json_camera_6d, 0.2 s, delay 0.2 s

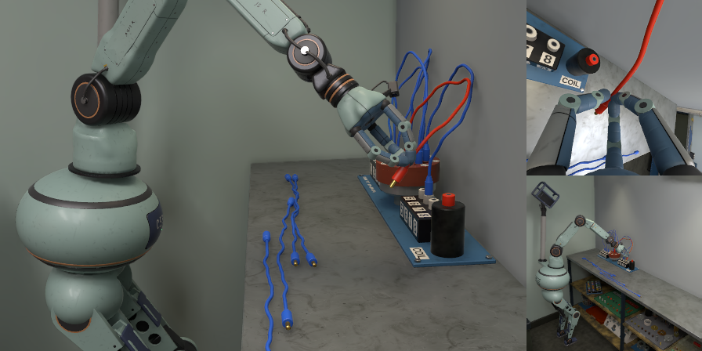R 245 -31 1025, 64 72 -26, -20 -17 -96, 1, tips 0 -15 146, 2 1 146, -7 4 143. Base. Camera 432, -5 -97 -25
{"arm": {"position": [0.245, -0.031, 1.025], "rotation": [0.742, -0.669, -0.037, -0.204, -0.173, -0.964], "gripper": 0.001, "thumb": [0.000, -0.015, 0.146], "index": [0.002, 0.001, 0.146], "middle": [-0.007, 0.004, 0.143]}, "base": [0.000, 0.000, 0.000]}

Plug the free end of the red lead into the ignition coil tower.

{"arm": {"position": [0.264, -0.050, 1.028], "rotation": [0.501, -0.856, -0.130, -0.259, -0.005, -0.966], "gripper": 0.008, "thumb": [0.000, 0.002, 0.137], "index": [-0.020, -0.012, 0.128], "middle": [0.010, -0.005, 0.131]}, "base": [0.000, 0.000, 0.000]}
